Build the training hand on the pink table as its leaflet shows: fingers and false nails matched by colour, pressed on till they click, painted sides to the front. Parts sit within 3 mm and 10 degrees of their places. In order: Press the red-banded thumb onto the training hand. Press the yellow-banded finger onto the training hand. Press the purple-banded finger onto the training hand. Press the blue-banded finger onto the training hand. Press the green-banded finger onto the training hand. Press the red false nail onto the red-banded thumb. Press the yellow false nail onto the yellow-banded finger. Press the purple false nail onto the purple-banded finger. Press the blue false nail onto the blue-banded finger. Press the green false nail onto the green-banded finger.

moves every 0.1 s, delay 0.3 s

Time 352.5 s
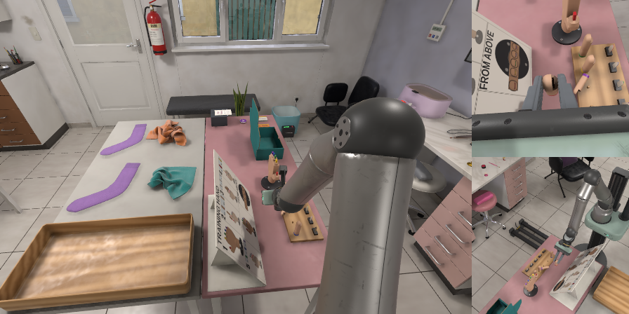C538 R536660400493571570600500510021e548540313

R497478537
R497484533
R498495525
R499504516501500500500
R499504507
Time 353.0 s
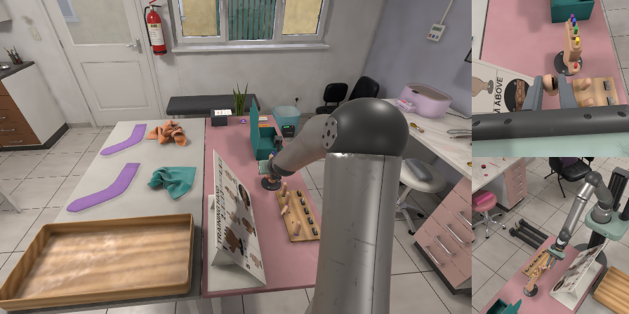C538 R534647421493571570600500510021e545542316

R499502501
R500500500
hold
R501500501
R508502504
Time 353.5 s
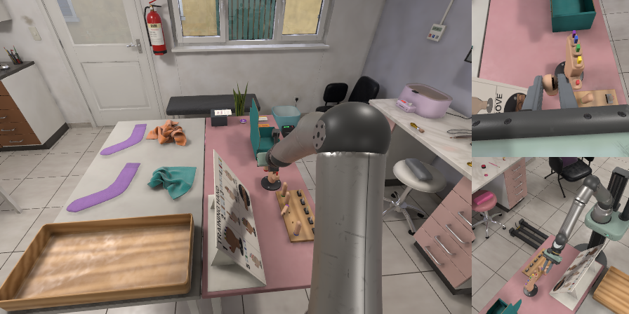C538 R533646429493570571600500510021e544545320

R518505509500499500500
R527509513
R530512514500499501500
R522514511
R512514506
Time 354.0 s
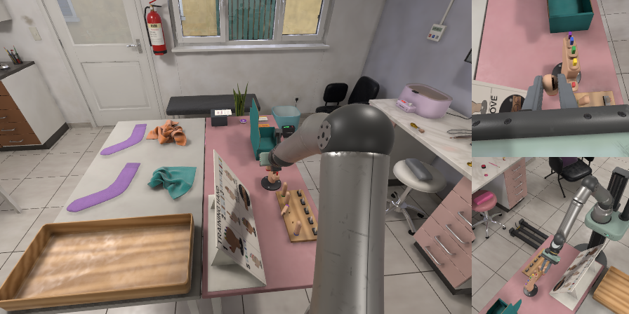C538 R536647431493570571599500510021e548547322

R503508502
hold
R500500499
hold
hold
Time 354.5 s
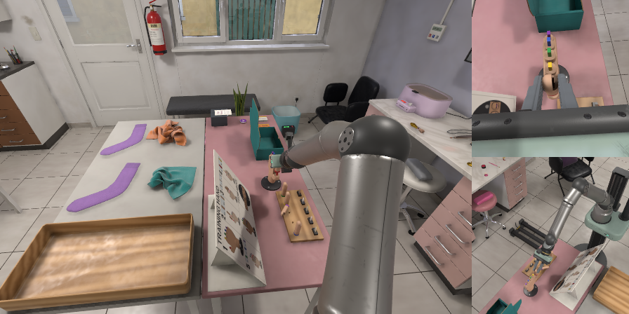C538 R547654436491570571599501511021e558554326

R500502500
R500505500499500500500
R500506500
R500506500
R500506500
R500506500
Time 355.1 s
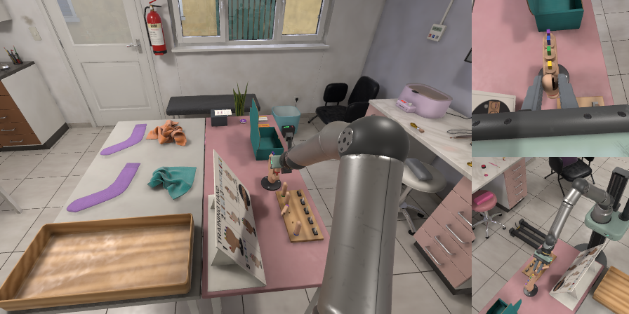C538 R547655436491571570599501511022e558554327

R500505500
R500505500
R500505500
R500505500
R500506500
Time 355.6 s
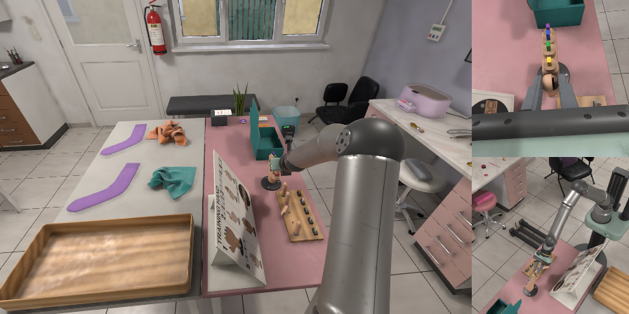C538 R547658436491571570599501511022e558556328

R500508500
R500510501
R500512501
R500510501
R500507501
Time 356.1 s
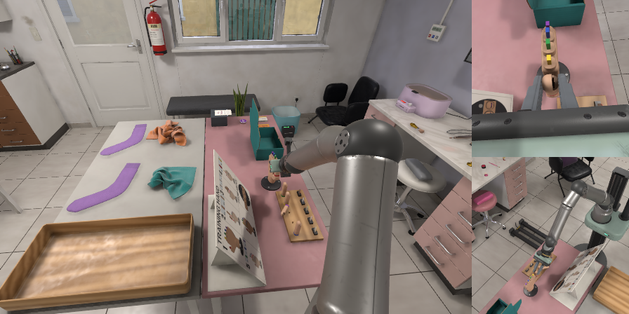C538 R547660436492570571599501511022e558557329

R500505500
R500502500
R500500500
R500499500
R500498500
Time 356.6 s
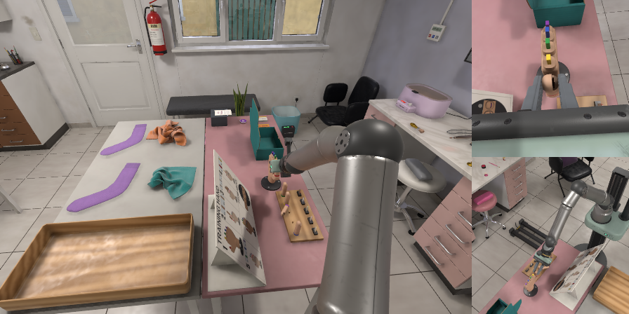C538 R547660436491570571599501511022e559557329

hold
hold
R500500500
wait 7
R500500500500500500513
hold
hold
hold
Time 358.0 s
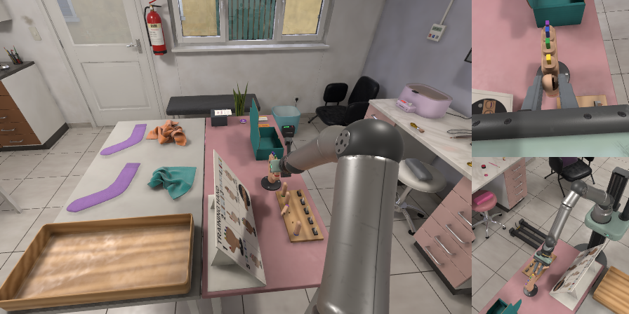C538 R547660436491571570599501511022e558556329

R500498500
R500489500
R500479498
R503472492499500500500
R507476485497500500500
R511497476496500499500
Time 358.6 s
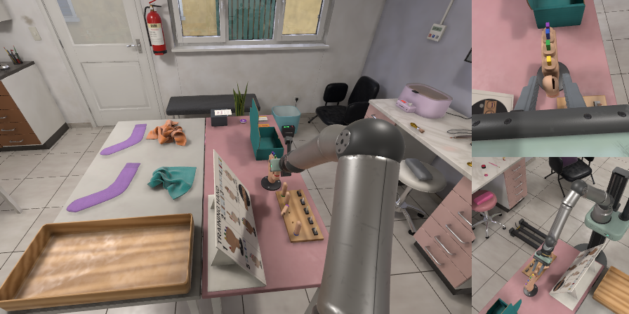C538 R547658436491571570599501511035e558555328

R514521469496500499500
R515533468496500500500
R515536469495501500500
R513535472496501499500
R510531477497500499500
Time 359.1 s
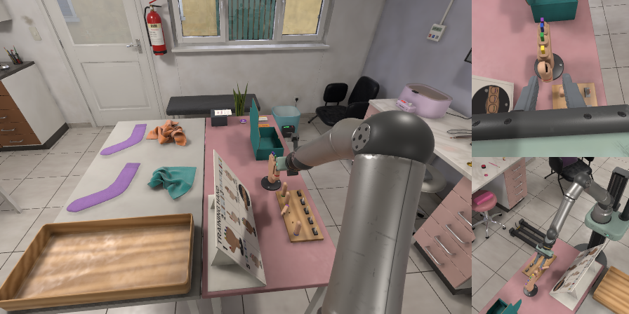C538 R552653426492574567599500511035e561548320

R506525486
R503517494499500500500
R501509498
hold
hold
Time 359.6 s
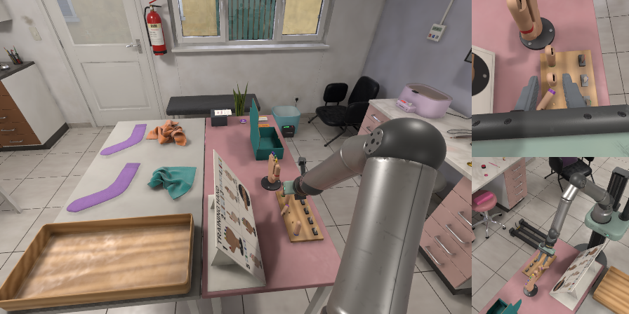C538 R558671412493578562599500511035e567552322

R500501501
R500505503
R499511505
R499515508
R499516510
R499514509
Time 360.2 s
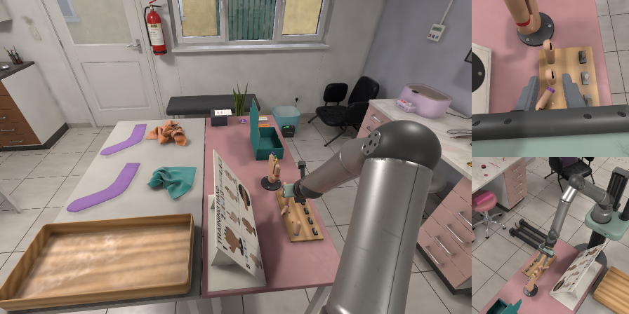C538 R558674412493578562599500511035e567554324

R499510507
R499505504
R500502502
hold
hold
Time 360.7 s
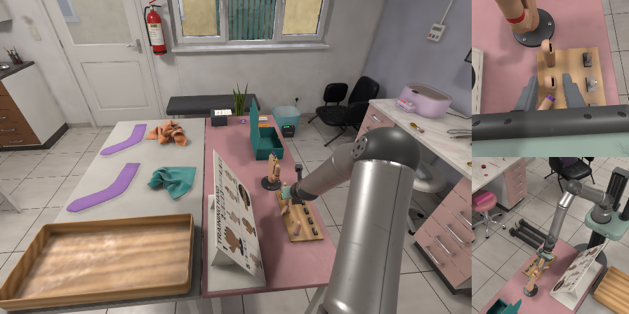C538 R558681416493579562599500511035e567561329

R500500500500500500465
hold
hold
hold
R500498500
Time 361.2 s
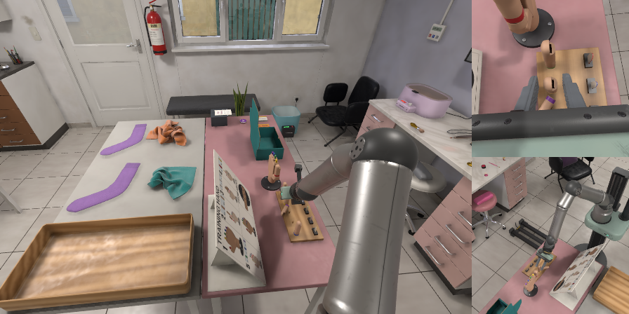C538 R558682417493578562599500511035e567561330

R500491500
R500482499
R500472499
R500466500
R499462501
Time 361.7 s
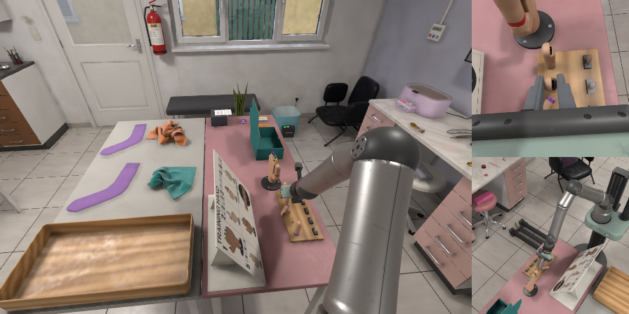C538 R558679417493579562599500511018e567560329

R499460503
R497459508
R493460513
R490462521
R487464528
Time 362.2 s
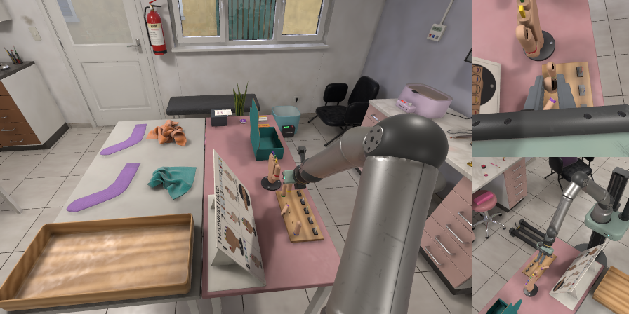C538 R557659418493579562599500510018e565549320

R486467532
R485470534
R486481534
R487494531
R492505522
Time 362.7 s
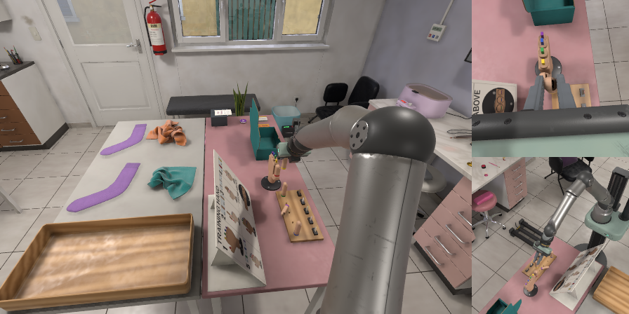C538 R551641430493579561599500511018e557546318

R497511511
R500508504
R500503501
hold
hold
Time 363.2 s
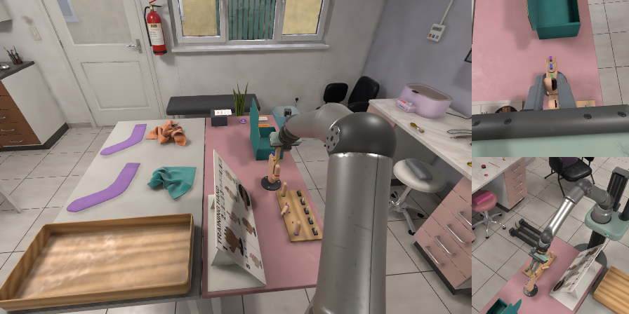C538 R546638444493579561599500510018e553552326

R500501500
R500503501
R500505501
R500505500
R500505500
R500506500
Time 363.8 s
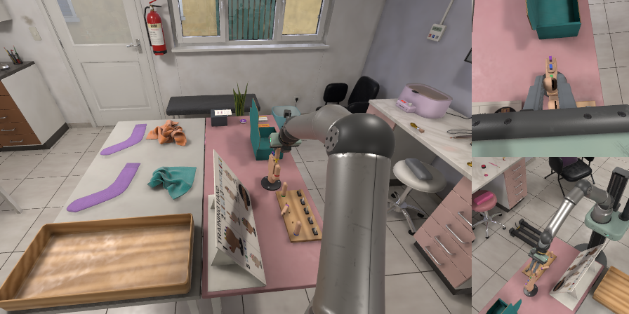C538 R546640444493579562599500510018e553553327

R499506500
R499505500
R500505500
R500506500
R500506500
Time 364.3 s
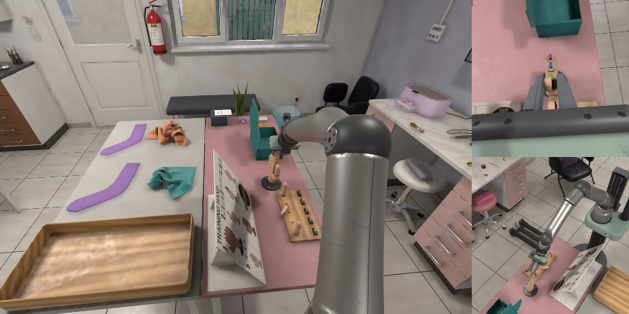C538 R546643444493578562599500511018e553554328

R500507501
R500509501499500500500
R500512501
R500511501
R500508501
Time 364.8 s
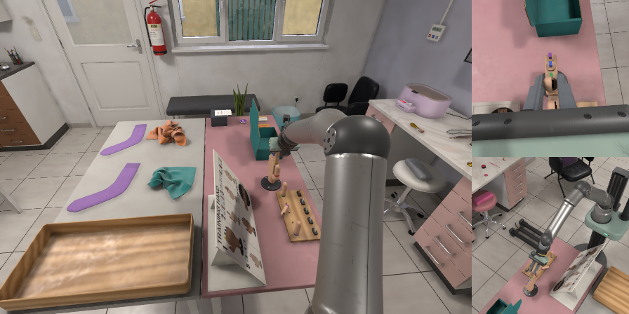C538 R546644445494578562599500511018e553555329

R500505501
R500503501
R499500500
R499499500
R500498500
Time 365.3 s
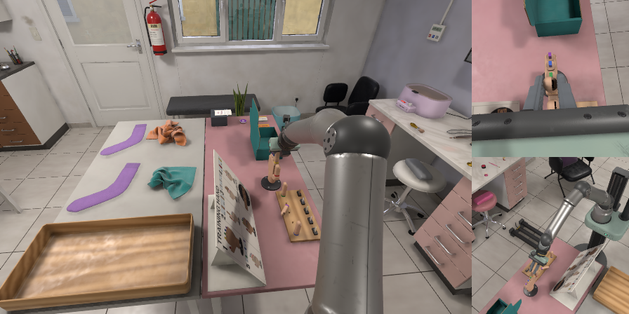C538 R546644444494578562599500510018e553555329

hold
hold
R500500500500500500500
hold
hold
hold
R500500500500500500513
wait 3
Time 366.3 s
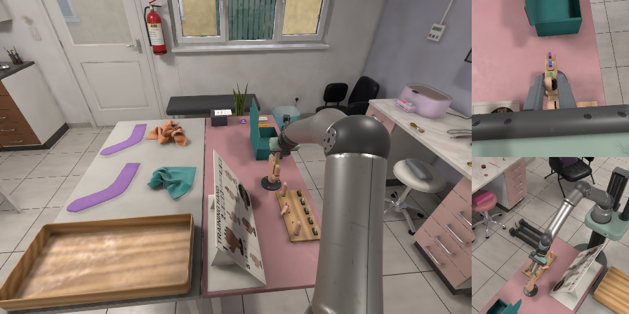C538 R546644444494578562599500510024e553555329

R500498500
R500487500
R500476497500501500500
R501474489501505499500
R502482480502509499500
R502506472503512499500
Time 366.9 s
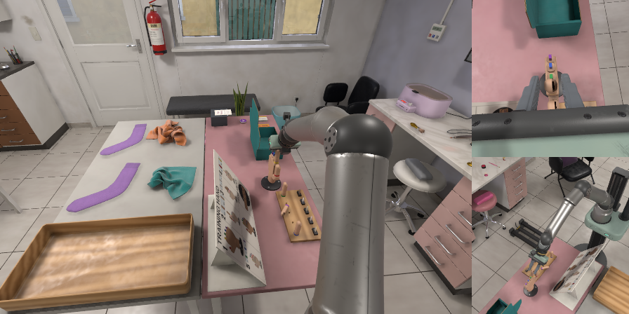C538 R546640444494578562599500510031e552554328

R504530467504514499500
R504541467504515499500
R505542466504515499500
R505541466504514499500
R505542466505515499500
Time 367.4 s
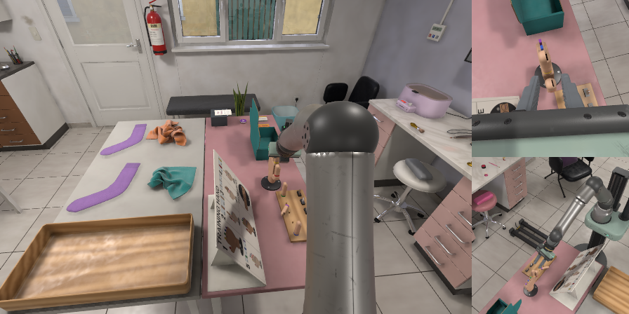C538 R548643430508575566599498490031e539545320

R505542466505515499500
R504541467504514498500
R505540468504514498500
R504537472503512499500
R503529482502507499500
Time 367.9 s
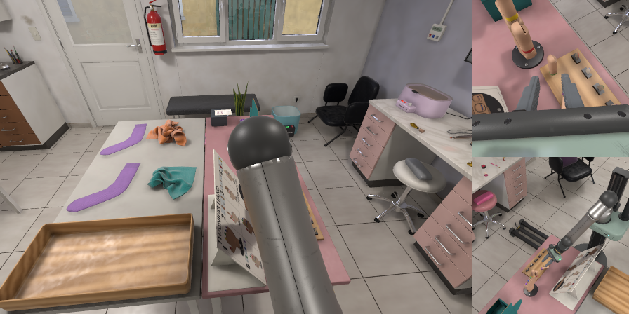C538 R550666411527569567593500463031e512552323

R501521492501504499500
R499511498
hold
hold
R500508500
